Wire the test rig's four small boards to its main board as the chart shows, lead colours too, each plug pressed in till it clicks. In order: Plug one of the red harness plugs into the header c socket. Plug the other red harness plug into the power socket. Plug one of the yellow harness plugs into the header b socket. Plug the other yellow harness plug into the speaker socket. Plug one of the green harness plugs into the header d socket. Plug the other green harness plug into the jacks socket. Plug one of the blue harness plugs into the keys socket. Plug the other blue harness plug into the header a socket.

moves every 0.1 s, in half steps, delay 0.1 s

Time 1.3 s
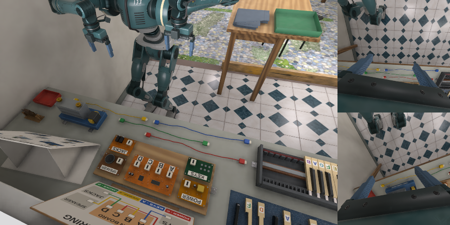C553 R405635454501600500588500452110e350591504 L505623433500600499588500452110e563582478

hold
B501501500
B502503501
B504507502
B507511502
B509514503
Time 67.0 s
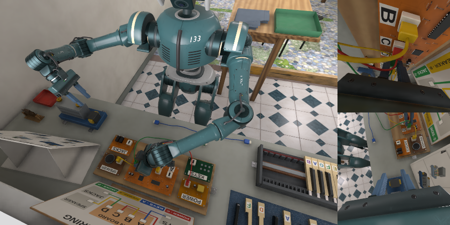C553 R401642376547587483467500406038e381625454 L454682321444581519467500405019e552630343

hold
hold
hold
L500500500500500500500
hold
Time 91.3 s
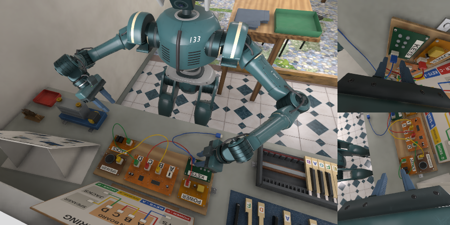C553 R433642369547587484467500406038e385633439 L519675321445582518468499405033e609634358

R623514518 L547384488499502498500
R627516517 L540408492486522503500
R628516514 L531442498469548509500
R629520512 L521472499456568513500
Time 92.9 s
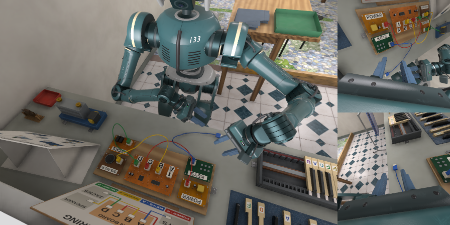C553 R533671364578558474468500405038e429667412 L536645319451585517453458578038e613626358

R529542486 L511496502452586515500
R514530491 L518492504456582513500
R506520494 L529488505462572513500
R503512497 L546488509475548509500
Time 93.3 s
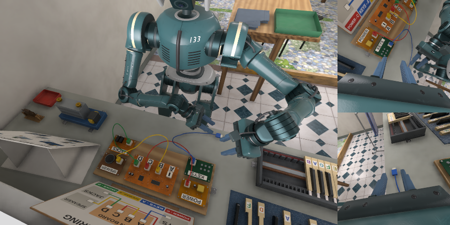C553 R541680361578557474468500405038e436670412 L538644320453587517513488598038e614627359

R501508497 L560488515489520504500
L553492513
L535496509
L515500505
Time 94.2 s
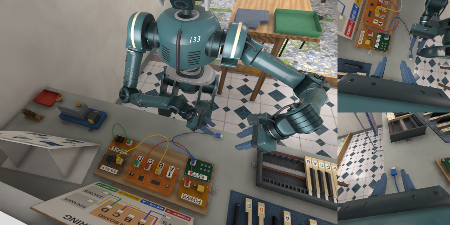C553 R542682361578557474468500405038e437670412 L551642323453587517534500594038e622623366

R522520496
R530532494502498499500
R533540492
R525536493
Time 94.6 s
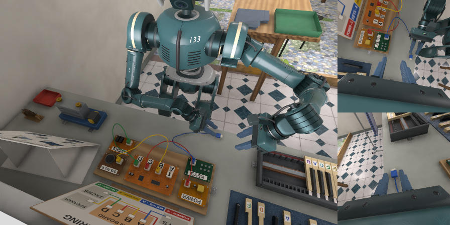C553 R546685360578557474468500405030e440671412 L551642323453587517534500594038e622623366

R514524497500500500479
R504512499
R500506500
hold
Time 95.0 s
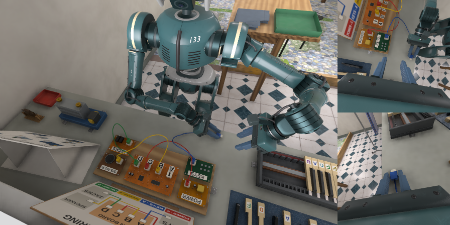C553 R549691359578557475469501405021e443672412 L551642323453587517534500594038e622623366

R500500500
R500486500
R500466500
R500430500
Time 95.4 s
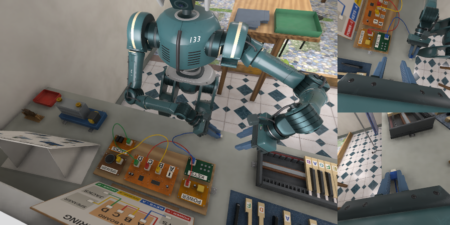C553 R549690359578557475469501405019e443672412 L551642323453587517534500594038e622623366

R499400498
R488384489e504468458
R473384478
R447404459
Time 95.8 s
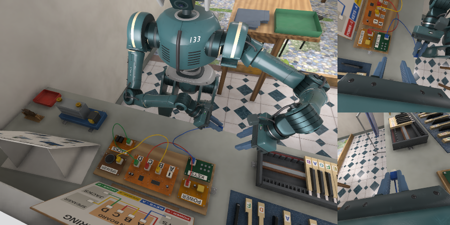C553 R548671358578557475469500405019e444667405 L551642323453587517534500594038e622623366

R422430441
R404458428
R401472423
R410482430520516497500
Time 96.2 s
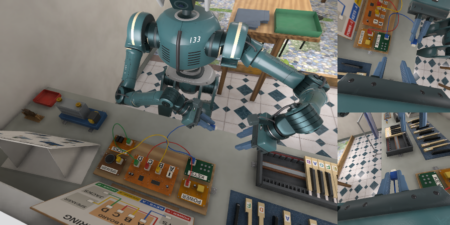C553 R533655347578557475469501405019e435658399 L551642323453587517534500594038e622624366

R422486441544534493500
R439490454562548489500
R456492465572556487500e507488489
R464492470574562489500e512490487
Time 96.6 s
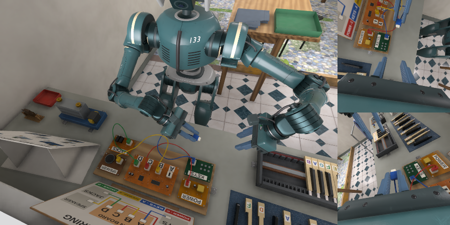C553 R516652334576560475451528417019e430653397 L551642323453587517534500594038e622624366

R465494474573562489500
R465496472572564487500
R465494472570566488500
R465496472570568488500
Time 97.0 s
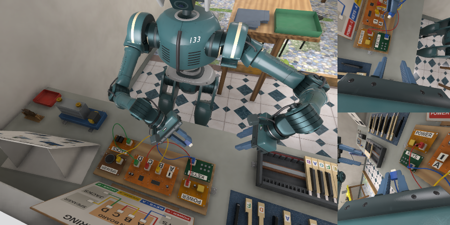C553 R508651328571567477429565473019e432650395 L551642323453587517534500594038e622624366

R465500474568570489500
R465506472566570489500
R467510473566570489500
R469514473564572490500e516492490
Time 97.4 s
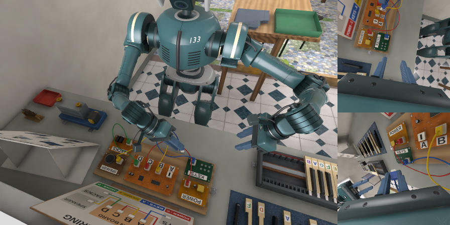C553 R500651322565572478440567543019e433647392 L551642323453587517534500594038e622624366

R470518475562572491500e517496494
R474526480561572491500
R478532480558574490500
R481544481554576491500
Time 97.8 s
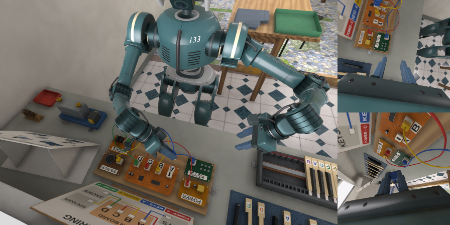C553 R494655317560578480481538591019e436645390 L551642323453587517534500594038e622623366

R481556481552574492500
R483566483538554495500
R484570484520526497500
R488562489506510500500
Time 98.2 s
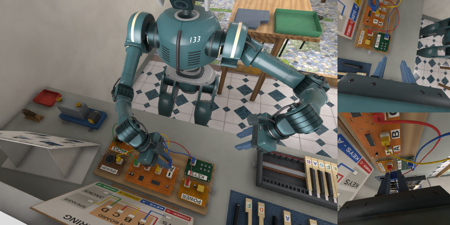C553 R490666313554582481530503595019e438647390 L551642323453587517534500594038e622623366

R494542494
R497526497
R500516500
R500510500
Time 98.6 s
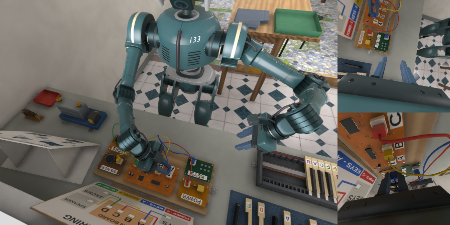C553 R488676311554582480534500594019e439650392 L551642323453587517534500594038e622623366

R500506500
hold
hold
hold
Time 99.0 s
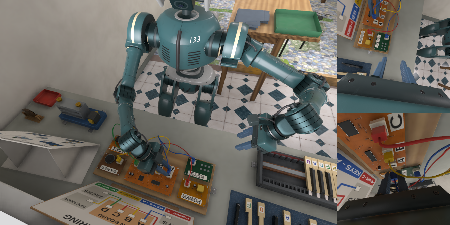C553 R488678311553582481534500594019e439650392 L551642323453587517534500594038e622623366

R500510500501500497500
R501522502503500497500
R501522502
R500514500
R500512500
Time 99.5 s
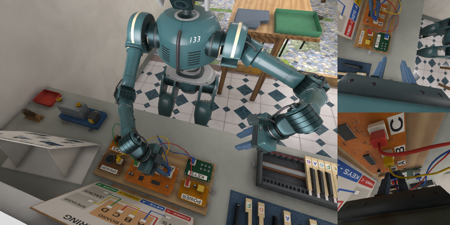C553 R488681312555582482534498594019e439651393 L551642323453587517534500594038e622623366

R500516500
R500522500
R500528500
R500534500
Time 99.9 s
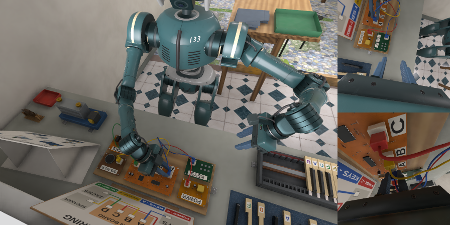C553 R488682312555581481534499594019e439652393 L551641323453587516534500594038e622623366

R500538500
R500532500
hold
R500520500
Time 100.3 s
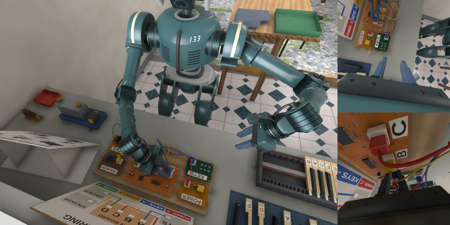C553 R488684311556580480534499594019e440652393 L551641323453587516534501594038e622623366

R501510502
R501508502
hold
hold
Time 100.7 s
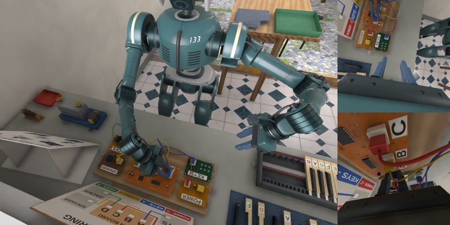C553 R488684311555581481534499594019e439653393 L551642323453587517534500594038e622623366

hold
R500500500500500500500
hold
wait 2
R500500500500500500514
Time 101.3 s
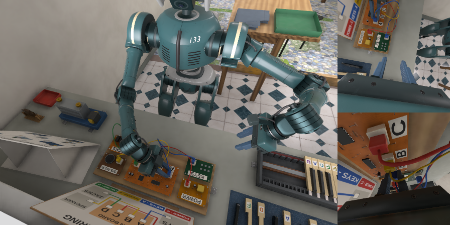C553 R488684311555581481534499594019e439653393 L551642323453587517534500594038e622623366

hold
hold
hold
hold
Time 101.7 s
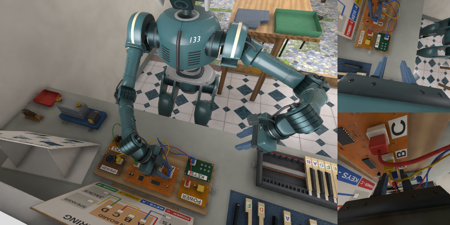C553 R488684312555581481534499594033e439653394 L551642323453587517534500594038e622623366

R494488502
R485472505
R474446509
R464422513
R457402515
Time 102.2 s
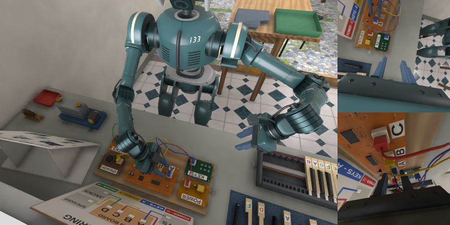C553 R485678313555581480534499594033e436651394 L551642323453587517534500594038e622623366

R454392519
R452394527
R448400538
R436422554
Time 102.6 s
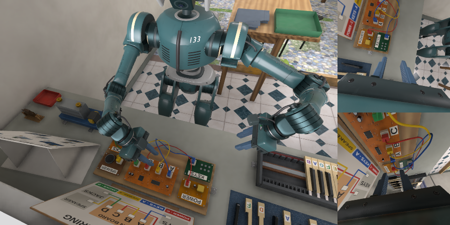C553 R476656317555581480534500594033e428644393 L551642323453587517534500594038e622623366

R427446570e417482540
R421472583e396484565 L500500500
R419488590e398490578
R421498594e407490590
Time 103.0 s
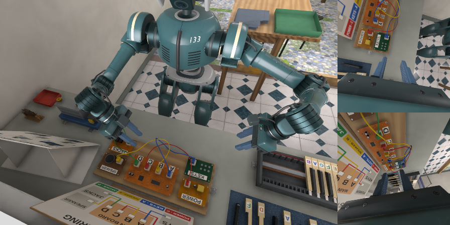C553 R461643331555581480535500594033e412640401 L551642323453587517534500594038e622623366

R421500594e419492594
R422500591
R425500588e444492594
R437500573502498499500e450478588
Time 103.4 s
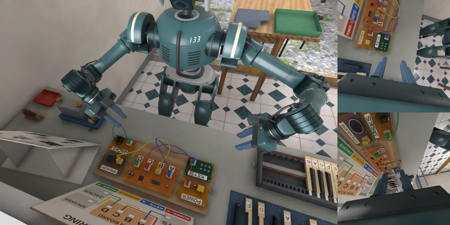C553 R444642351555581480535500594033e395639421 L551642323453587517534500594038e622624366

R452500557e464478572
R469502539
R481502524
R489500510
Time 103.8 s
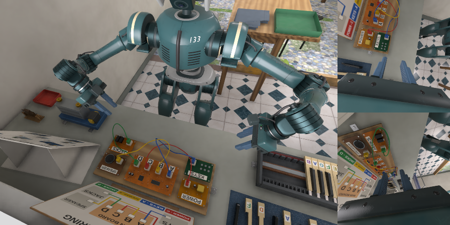C553 R433642363555581481534499594033e387636436 L551641323453587517534500594038e622623366

hold
hold
hold
hold
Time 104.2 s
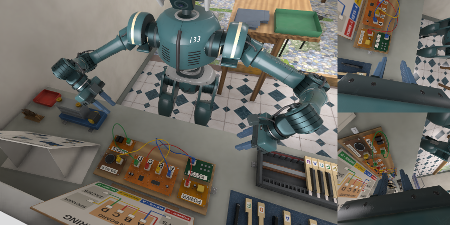C553 R432642365555581481534499594033e386636438 L551642323453587517534500594038e622623366

hold
hold
hold
hold
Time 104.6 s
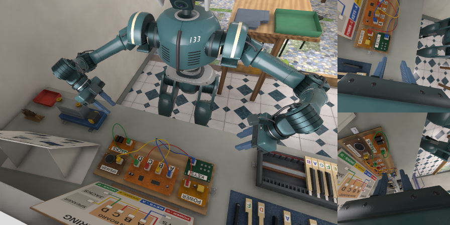C553 R432642365555581481534499594033e386636438 L551642323453587517534500594038e622623366

hold
hold
hold
hold
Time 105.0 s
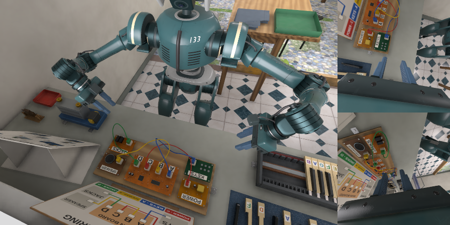C553 R432642365555581481534499594033e386636438 L551642323453587517534500594038e622623366

done
